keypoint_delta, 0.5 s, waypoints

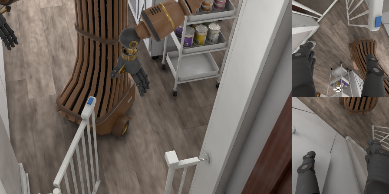R -596 1238 1383, 0 100 0, 87 0 -49, 126, tips 0 -75 145, 23 74 147, 0 74 147, -23 74 147. L -8 1189 1096, 0 100 0, -87 0 49, 126, tips 0 76 145, 23 -74 147, 0 -74 147, -23 -74 147. Camera 2075, 4 76 65, 100 -5 0

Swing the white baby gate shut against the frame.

R500500500 L369542468492507422517484485
